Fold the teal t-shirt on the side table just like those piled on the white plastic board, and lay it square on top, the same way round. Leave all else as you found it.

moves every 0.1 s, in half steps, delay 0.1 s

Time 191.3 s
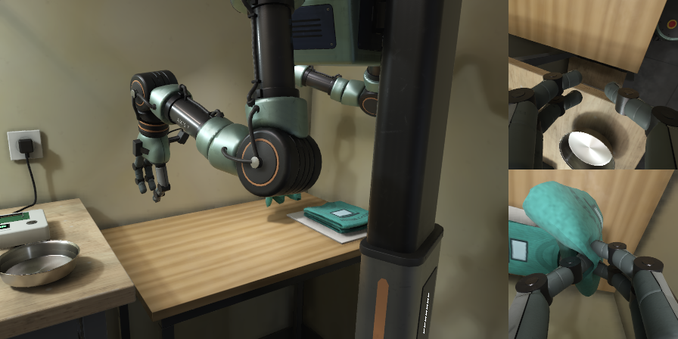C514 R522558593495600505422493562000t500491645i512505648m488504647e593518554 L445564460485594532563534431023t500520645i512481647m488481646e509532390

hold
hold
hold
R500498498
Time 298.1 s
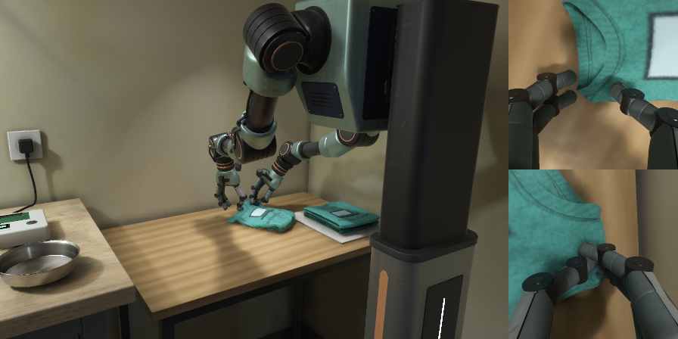C514 R501620612443582509453458577000t500498644i512494643m488507648e578543546 L482616584513597520585499447034t500526645i512475647m488475647e500543498

L500520496
L503520494500498502500
L501522494
L502520496500498500500
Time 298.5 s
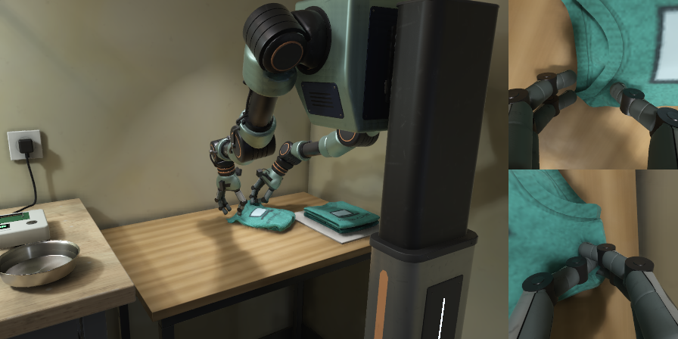C514 R501620612443582509453458577000t500498644i512494643m488507648e578543546 L482620584512597520585500448034t500526645i512475647m488475647e500543499

L500518496500498500500
L502514496500498502500
hold
hold
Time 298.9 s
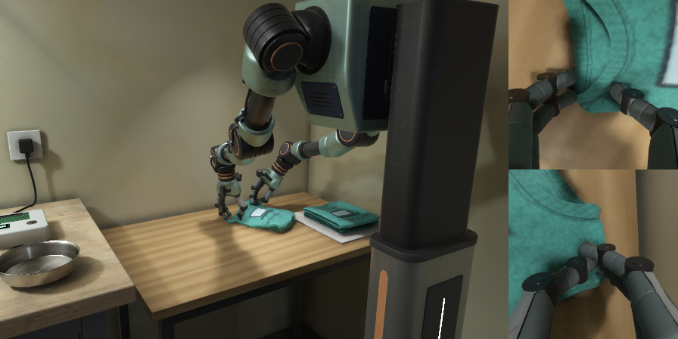C514 R501620612443582509453458577000t500498644i512494643m488507648e578543546 L482625584511597520586501449034t500526645i512475647m488476646e499542500

hold
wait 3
L503500494t500499500i500502500m500501500
L505500493t500495500i500505500m500504500
L507500493
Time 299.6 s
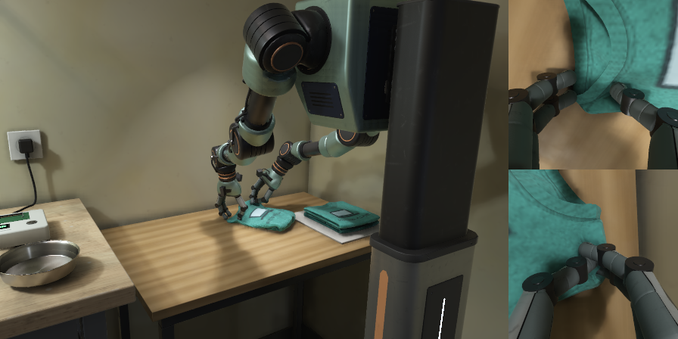C514 R501620612443582509453458577000t500498644i512494643m488507648e578543546 L482625584511597520586501449033t500526645i512476647m488476646e499542500

L507500493t500496500i500505500m500504500
L507500493t500495500i500505500m500504500
L507500493i500505500m500504500
L507500493t500496500i500505500m500504500
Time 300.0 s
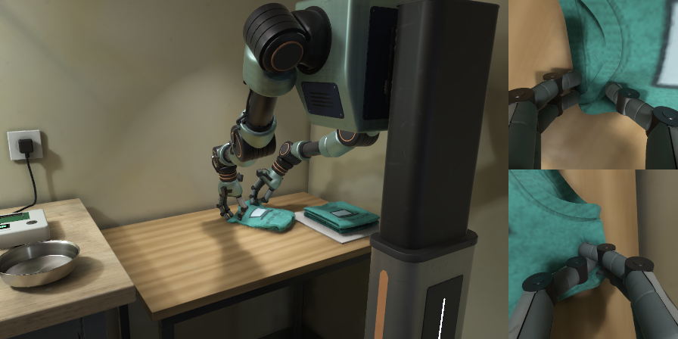C514 R501620612443582509453458577000t500498644i512494643m488507648e578543546 L483625583511597520586501449022t500520645i512482647m488480646e500543499

L507500493t500495500i500505500m500504500
L507500493i500505500m500504500
L507500493t500495500i500505500m500504500
L507502493t500495500i500505500m500504500
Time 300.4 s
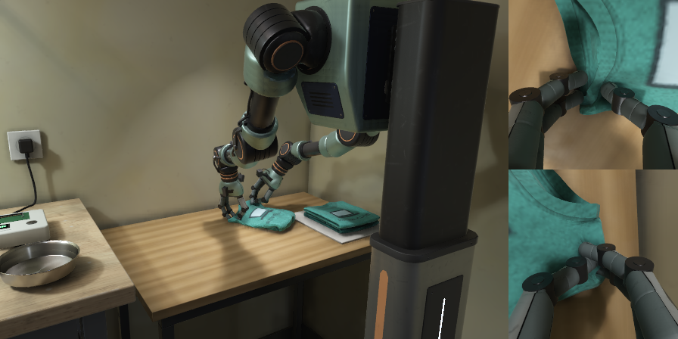C514 R501620612443582509453458577000t500498644i512494643m488507648e578543546 L484625582511597520586501449013t500515645i512488647m488484646e501544498

L509502493t500495500i500505500m500504500
Lt500495500i500505500m500504500
Lt500495500i500506500m500505500
Lt500495500i500506500m500505500
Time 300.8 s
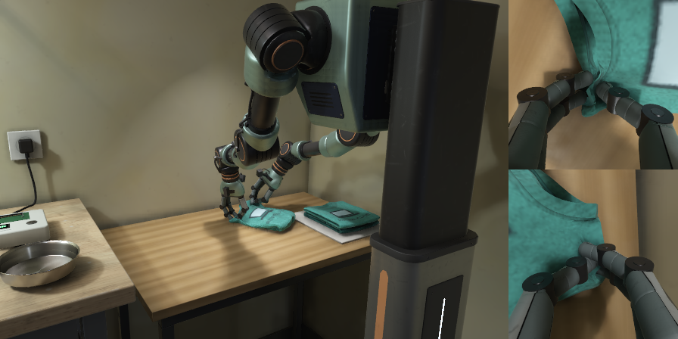C514 R501620612443582509453458577000t500498644i512494643m488507648e578543546 L485625582511597520586501449004t500511646i512493647m488487647e502545497

Lt500494500i500506500m500505500
L502502496t500499499m500506500
Lm500506500
Li500505498m500507499
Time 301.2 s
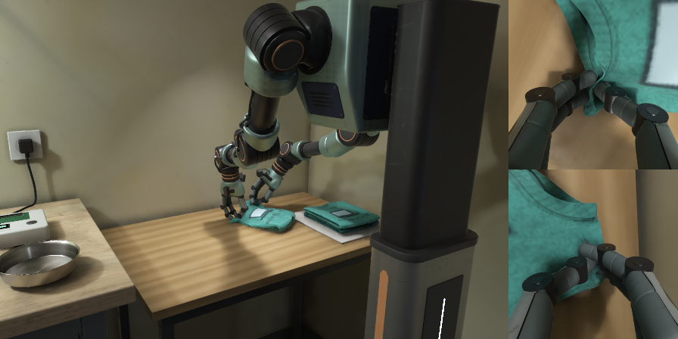C514 R501620612443582509453458577000t500498644i512494643m488507648e578543546 L485624582511597520586501449001t500511647i512496648m488490648e502545497

Lm500507499
Lt500491496i500508496m500507497
Lt500480490i500516492m500514493
Lt500471483i500523486m500521488
Lt500470482i500525485m500521488
